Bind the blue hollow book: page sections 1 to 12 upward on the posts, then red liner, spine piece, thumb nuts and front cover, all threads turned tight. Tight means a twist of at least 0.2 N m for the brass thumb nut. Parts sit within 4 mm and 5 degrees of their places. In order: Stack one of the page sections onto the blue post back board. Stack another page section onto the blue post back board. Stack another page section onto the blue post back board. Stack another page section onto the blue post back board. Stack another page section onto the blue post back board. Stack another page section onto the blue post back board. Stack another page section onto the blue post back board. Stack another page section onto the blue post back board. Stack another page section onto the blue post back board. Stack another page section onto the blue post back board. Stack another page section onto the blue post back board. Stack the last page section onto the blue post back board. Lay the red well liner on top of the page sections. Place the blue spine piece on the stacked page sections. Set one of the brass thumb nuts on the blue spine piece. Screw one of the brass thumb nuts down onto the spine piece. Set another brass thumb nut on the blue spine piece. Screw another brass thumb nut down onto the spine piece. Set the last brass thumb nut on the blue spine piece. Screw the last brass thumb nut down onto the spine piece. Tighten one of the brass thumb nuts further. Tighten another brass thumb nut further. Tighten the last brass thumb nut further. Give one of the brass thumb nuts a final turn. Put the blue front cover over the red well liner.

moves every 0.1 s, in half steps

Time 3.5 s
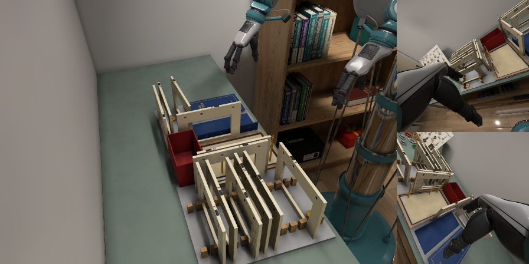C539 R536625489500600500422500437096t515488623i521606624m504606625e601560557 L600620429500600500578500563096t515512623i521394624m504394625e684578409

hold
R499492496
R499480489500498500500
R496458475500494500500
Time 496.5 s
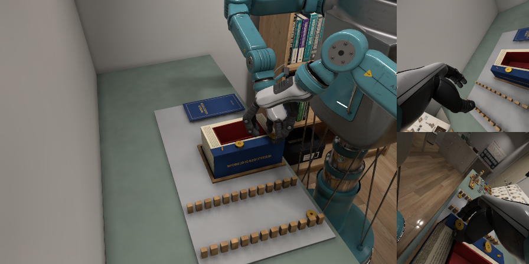C539 R554656434500600501528501404034t515522624i524571625m506571625e533588524 L539611384500600500599500484046t515484624i524423625m507423625e617593341

R500500500500434500500
R502500501501428498500
R502500499500420500500
R501500498498410499500
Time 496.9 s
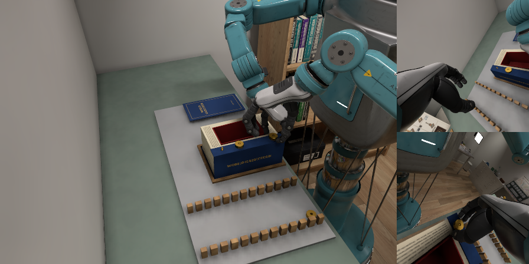C539 R554656434500600501574500433035t515522624i523572625m506571625e534596519 L539611384500600500599500484046t515484624i524423625m507423625e617593341

R500500500500402500500e518522420
R500500500500396500500
R501500498500398500500e532498401
R501502498500418500500
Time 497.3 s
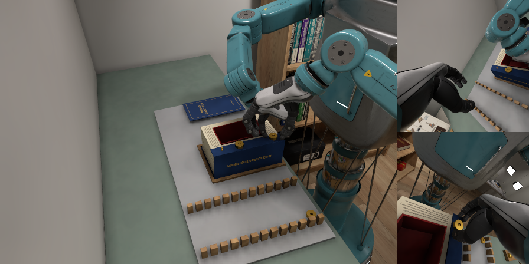C539 R555656433501600500600499499035t515522624i523572625m506571625e539599500 L539611384500600500599500484046t515484624i524423625m507423625e617593341

R500500500501442502500t500502500i500498500m500498500
R499502502501468504500t500508500i500493500m500492500
R499500502501488502500t500511500i500489500m500489500
Rt500510500i500489500m500489500
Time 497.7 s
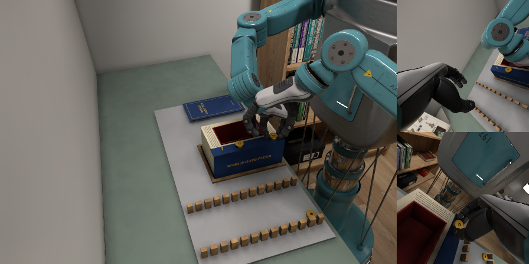C539 R554656434500600501598500520021t515528625i523564625m506563625e543598493 L539611384500600500599500484046t515484624i524423625m507423625e617593341

Rt500500499i500502500m500502500
R501500498499504502500t501507497i500502499m500500498
R500502500499508502500t502515495i499498498m499497497
R500500500500526500500t502518495i499494498m499494497
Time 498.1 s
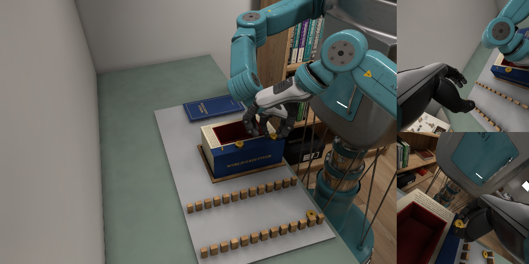C539 R554656434499600501599501515019t515530623i523564624m506564624e542598493 L539611384500600500599500484046t515484624i524423625m507423625e617593341

R502500501501548498500t502518495i499492498m500492497e480500544
R502500501500574500500m500491497
R502500501500592500500
R502500501498598499500t502518494e474492592
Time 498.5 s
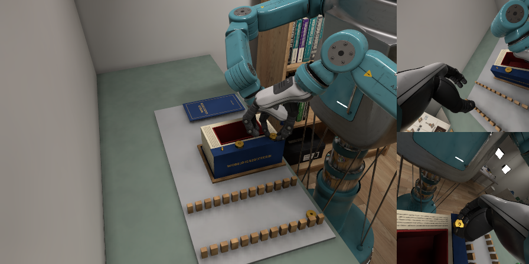C539 R554656434500600501591501459017t515530624i523563624m506563624e537599507 L539611384500600500599500484046t515484624i524423625m507423625e617593341

R502500501498594499500
R500500500498588499500
R500500500499582498500e489462549
R500500500499572498500
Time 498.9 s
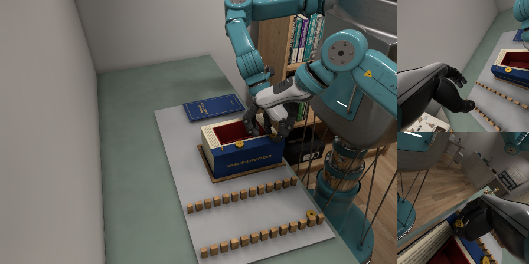C539 R554656434500600500550500413017t515531623i524563624m506563624e534593521 L539611384500600500599500484046t515484624i524423625m507423625e617593341

R500500500500566500500
R500500500500560500500
R502500501501556498500
R502500501501556498500
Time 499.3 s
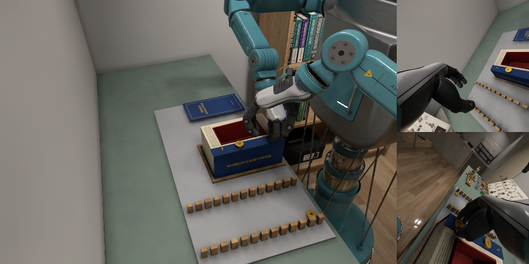C539 R554656434500600501509501400017t515531623i524563624m506563624e534584523 L539611384500600500599500484046t515484624i524423625m507423625e617593341

R501500498500560500500
R501500498500566500500
R501500498500572500500
R501500498500582500500
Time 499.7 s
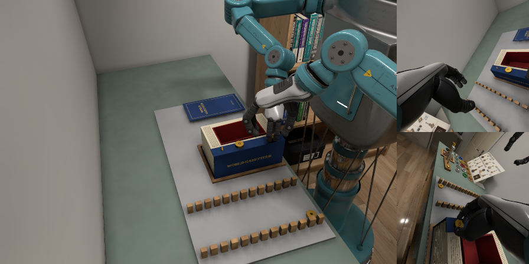C539 R554656434501600500461501408017t515531623i524563624m506563624e534590522 L539611384500600500599500484046t515484624i524423625m507423625e617593341

R500500500500590500500
R500500500500598500500
R500500500499600502500e521532417
R500500500501586502500
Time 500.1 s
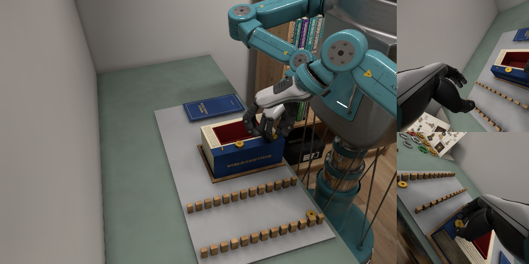C539 R555656434500600499411500454017t515531623i524563624m506563625e536598509 L539611384500600500599500484046t515484624i524423625m507423625e617593341

R500498500502564501500
R500498500502536501500
R500500500502514501500
Rt502511497i499496499m500494498
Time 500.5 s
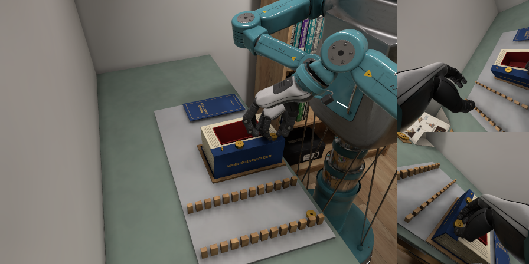C539 R555656434500600499403500475017t515531623i524563625m506563625e539602502 L539611384500600500599500484046t515484624i524423625m507423625e617593341

hold
Rt502508498i499497499m500495498
Rt500503499i500499499m500498499
R500500500500496500500t500500499i500501500m500501500
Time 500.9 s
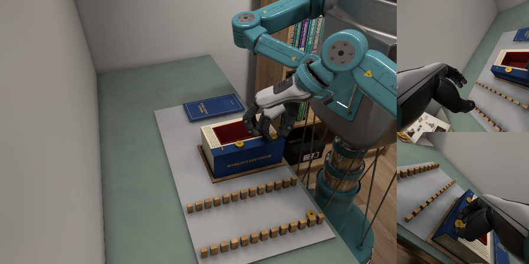C539 R555656434500600499403500474019t515530624i524564624m506564625e539602502 L539611384500600500599500484046t515484624i524423625m507423625e617593341

R500500500500480500500t500499500m500501500
R500500500500462500500t500499500i500502500m500502500
R498500499500434500500t500498500i500502500m500502500e479472556
R498500501500408500500t500494500i500505500m500505500
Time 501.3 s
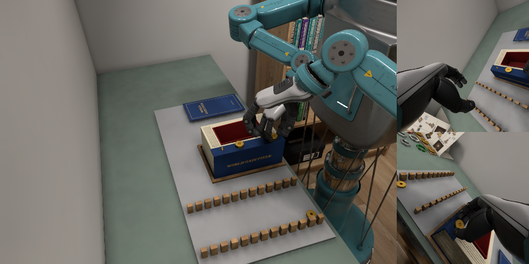C539 R555656433500600500419500441024t515527624i524566625m506567625e537599508 L539611384500600500599500484046t515484624i524423625m507423625e617593341

R499500502500398500500t500493500i500505500m500505500e479462583
R499500502500400500500m500504500
R500500500501410498500t500498501i500503501
R500500500499422498500
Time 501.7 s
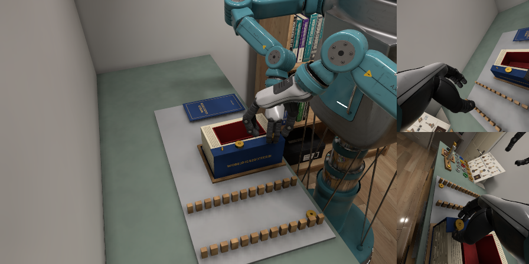C539 R555657434500600501476501403035t515521624i524571625m506571625e534591522 L539611384500600500599500484046t515484624i524423625m507423625e617593341

R500498500499434498500e499458510
R498498501501440498500
R498500499500444500500
R498500499498446499500
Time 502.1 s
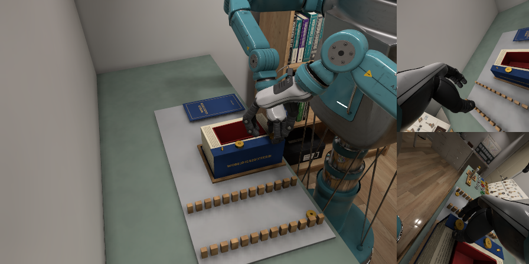C539 R554657434500600501519501402035t515522625i524572626m506571625e534583523 L539611384500600500599500484046t515484624i524423625m507423625e617593341

R498500499500444500500
R501500498500438500500
R502500499500428500500
R500500500500420500500
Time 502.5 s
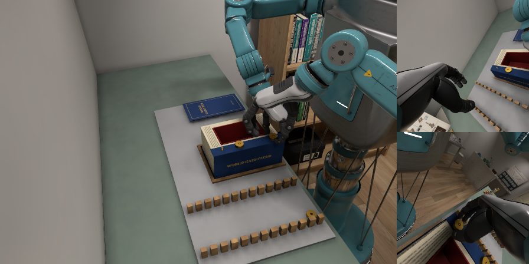C539 R554656434500600501562501422035t515522625i524572626m506571625e534590520 L539611384500600500599500484046t515484624i524423625m507423625e617593341

R500500500500412500500
R500500500500404500500e517526424
R502500501500398500500
R502500499500398500500
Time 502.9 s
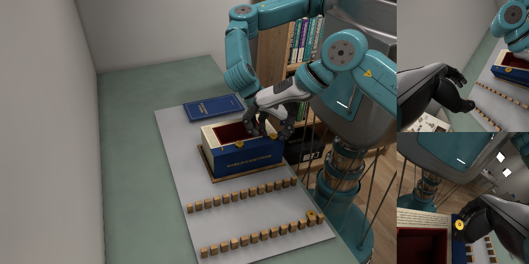C539 R554656434500600500596500472035t515522625i524572626m506571625e537597506 L539611384500600500599500484046t515484624i524423625m507423625e617593341

R501500498502416501500
R500500500501442502500t500504500i500496500m500498500
R499502502501468502500t500510500i500491500m500492500
Rt500513500i500487500m500489501
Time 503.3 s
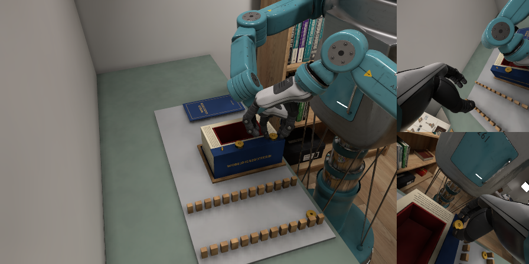C539 R555656434501600500598499518024t515527625i524566626m506567625e542598493 L539611384500600500599500484046t515484624i524423625m507423625e617593341

Rt500505500i500494500m500490500
Rt500499500i500494500m500495500
R500500500499504502500t501507498i500496499m500498498
R498500499500508500500t502517495i499493497m500495497
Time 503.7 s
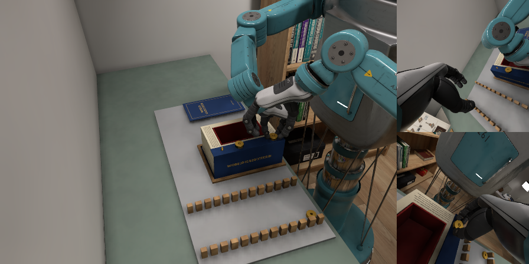C539 R555656434500600501599500517019t515527625i524561626m506562626e542598493 L539611384500600500599500484046t515484624i524423625m507423625e617593341

R498500499500526500500t503524492i498491496m500492496
R500500500500548500500t503524492i498490496m500490496
R500500500500574500500t503522493
R500500500500594500500
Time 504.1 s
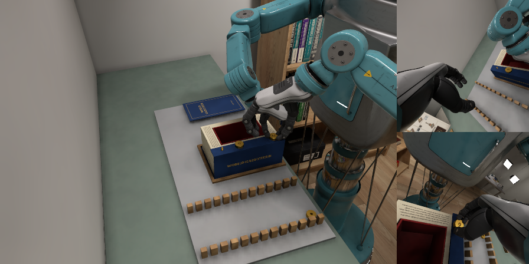C539 R554657434500600501599500483016t514530624i525561625m507562625e539599502 L539611384500600500599500484046t515484624i524423625m507423625e617593341

R500500500498600499500
R500500500498596499500e481484584
R500500500500588500500
R500500500500580500500
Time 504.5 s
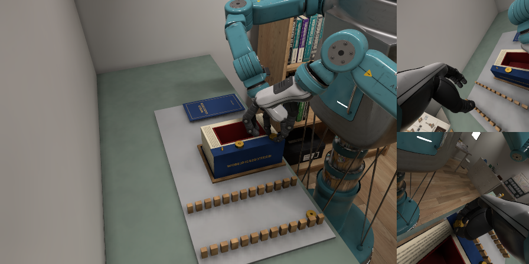C539 R554657434500600501559501419016t514531624i525561625m507563625e534596519 L539611384500600500599500484046t515484624i524423625m507423625e617593341

R500500500498572499500
R500500500499564498500
R500500500501558498500
R500500500500554500500
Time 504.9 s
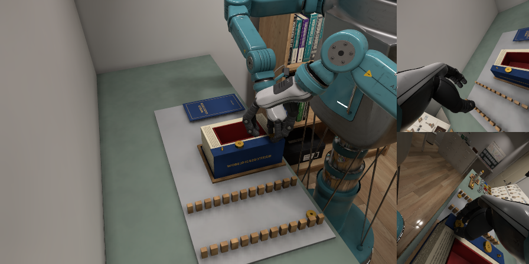C539 R554657434500600500518500402016t513531624i525561625m507563625e534590525 L539611384500600500599500484046t515484624i524423625m507423625e617593341

R500500500500554500500
R500500500500556500500
R500500500500562500500t506521492m499489495
R500500500500570500500e503528482
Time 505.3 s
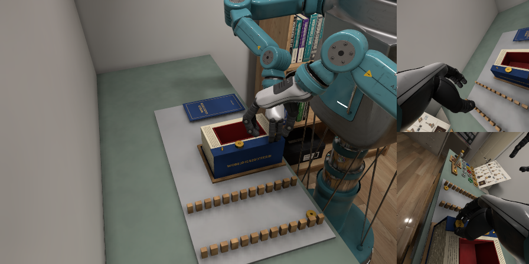C539 R555657434500600500475500403016t513531624i525561625m506563625e534593525 L539611384500600500599500484046t515484624i524423625m507423625e617593341

R498500499500582500500
R498500499500594500500
R500498500500602500500e515532425
R500498500500600500500
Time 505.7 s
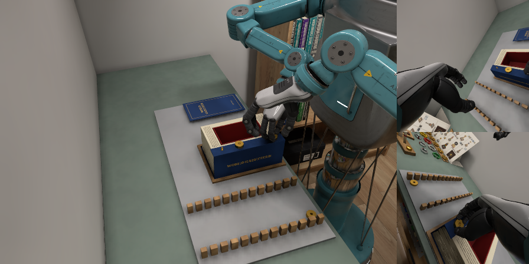C539 R555657434501600499419500441016t513531624i525561625m506563625e536600514 L539611384500600500599500484046t515484624i524423625m507423625e617593341

R500498500500586500500t507520493i497488496
R500498500500566500500
R499500502502536501500
R500498500502512501500
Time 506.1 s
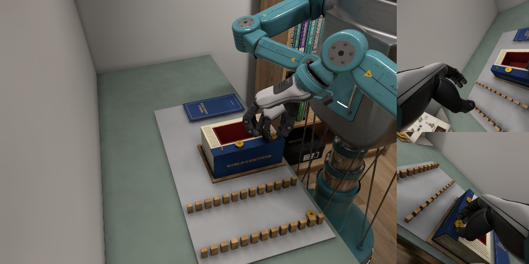C539 R554657433500600499403500475016t513531624i525561625m506563625e540605502 L539611384500600500599500484046t515484624i524423625m507423625e617593341

hold
hold
hold
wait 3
Rt504511497i498494498m500495498 L511510499500502500500
